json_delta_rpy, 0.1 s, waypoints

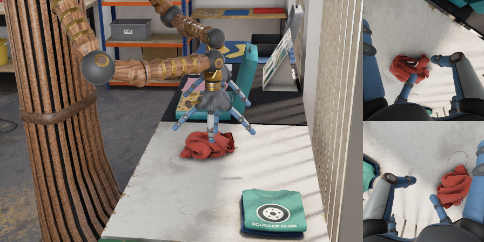R 619 -70 160, 0 -1 -100, -18 98 0, 59, tips 0 -40 179, 146 0 158, 0 39 178, -146 0 158. L 530 221 169, 0 0 -100, 9 100 0, 59, tips 0 40 179, 146 0 158, 0 -39 179, -146 0 157. Base. Camera 1160 -1630 911, -36 85 -39, 92 38 -3

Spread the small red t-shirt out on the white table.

{"right": {"position": {"x": -7.3, "y": 2.7, "z": -0.8}, "rotation": {"roll": 0.0, "pitch": 0.1, "yaw": -4.0}, "grip": 0.22, "thumb": {"thumb_x": 0.0, "thumb_y": 12.0, "thumb_z": 0.0}, "index": {"index_x": 0.1, "index_y": 0.0, "index_z": -0.1}, "middle": {"middle_x": 0.0, "middle_y": -10.0, "middle_z": 1.0}, "ring": {"ring_x": -0.1, "ring_y": 0.0, "ring_z": -0.1}}, "left": {"position": {"x": 3.3, "y": -3.2, "z": -0.8}, "rotation": {"roll": -0.1, "pitch": 0.1, "yaw": -0.4}, "grip": 0.21, "thumb": {"thumb_x": 0.0, "thumb_y": -12.0, "thumb_z": 0.0}, "index": {"index_x": 0.6, "index_y": 0.0, "index_z": 0.1}, "middle": {"middle_x": 0.0, "middle_y": 11.0, "middle_z": 0.0}, "ring": {"ring_x": 0.1, "ring_y": 0.1, "ring_z": 0.1}}}
